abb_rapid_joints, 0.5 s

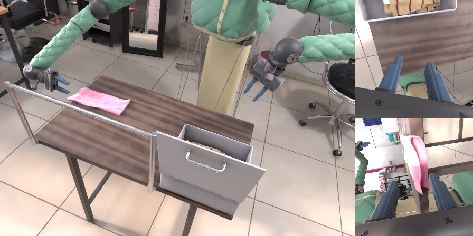R joints 48 44 -70 42 149 -103 -39, 763 -464 775, -28 94 -16, 15 -13 -98, 48. L joints 108 91 -117 137 -92 67 -139, 505 395 1062, 13 -27 -95, -9 -96 26, 36. Torso joints 780. Camera 1330 587 1653, -62 -38 -69, -60 80 10
T_ROB_R: MoveAbsJ [47.8,43.9,-69.6,41.9,148.6,-103.2,-39.0], vmax, fine, tool0;
T_ROB_R: g_MoveTo 48.0;
T_ROB_L: MoveAbsJ [107.7,90.9,-116.8,136.7,-91.5,67.1,-139.2], vmax, fine, tool0;
T_ROB_L: g_MoveTo 35.8;
Set_torso [780.1];

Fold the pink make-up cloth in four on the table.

T_ROB_R: MoveAbsJ [45.8,40.2,-64.7,36.5,148.6,-108.0,-33.7], vmax, fine, tool0;
T_ROB_L: MoveAbsJ [108.7,94.0,-115.7,137.2,-95.5,73.8,-140.7], vmax, fine, tool0;
